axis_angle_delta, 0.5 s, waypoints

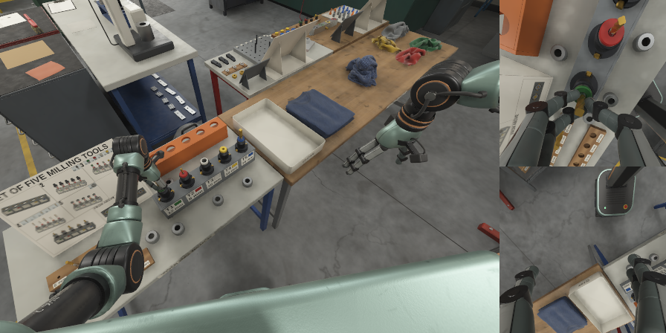R 394 -396 420, 0 0 -100, 0 100 0, 126, tips 0 -75 146, 12 74 147, -12 74 147. L 565 268 186, 5 3 -100, -62 -78 -5, 0, tips 0 11 145, 12 -12 147, -12 0 144. Base. Camera 125 -13 875, 56 -9 -82, -16 -99 0

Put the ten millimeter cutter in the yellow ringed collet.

right position: 0.0 0.0 0.0; rotation: -0.70 0.71 0.06 0.1; index: 0.0 0.0 0.0; middle: 0.0 0.0 0.0
left position: 0.0 0.0 -0.1; rotation: 0.12 0.98 0.14 0.1; gripper: 1.9; thumb: 0.0 0.8 0.0; index: 0.0 -0.6 -0.1; middle: 0.0 -1.5 0.2
base: 0.0 0.0 0.0
